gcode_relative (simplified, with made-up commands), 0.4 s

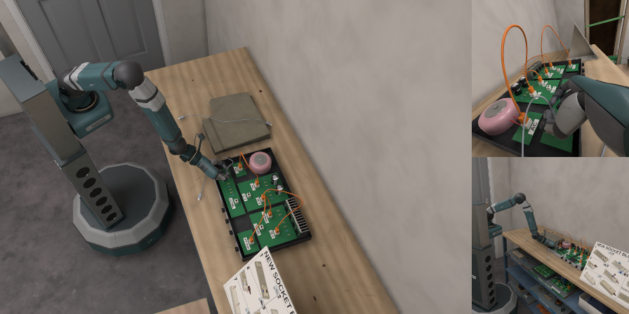R 346 -578 54, 74 -33 -58, -41 -91 -2, 5, tips 18 33 106, 18 61 108, 7 44 74. Base. Camera -188 -1208 1410, 37 41 -83, 74 -67 0

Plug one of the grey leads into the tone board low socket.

G91 G1 X-0.2 Y0.3 Z-4.3 A0.0 B0.0 C0.0 S0.5
M100 (thumb) 0.0 -1.9 0.1
M100 (index) 1.1 -5.2 0.1
